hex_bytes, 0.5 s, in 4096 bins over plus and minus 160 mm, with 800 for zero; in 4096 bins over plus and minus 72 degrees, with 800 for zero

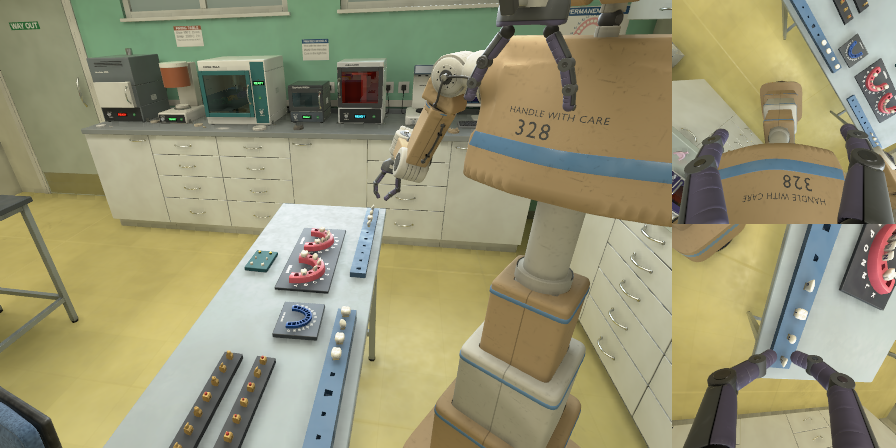R 160 579 1325, -34 94 -3, -94 -34 -9, 15, tips 0 -16 146, 0 15 146. L 273 103 601, 0 100 0, -71 0 70, 126, tips 0 75 146, 0 -74 147. Base. Camera 679, -1 46 89, 100 3 0

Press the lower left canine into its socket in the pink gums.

7E98FE9038BE7B191CD9780080080080080080080B805802800800800000800800800800800800800800800
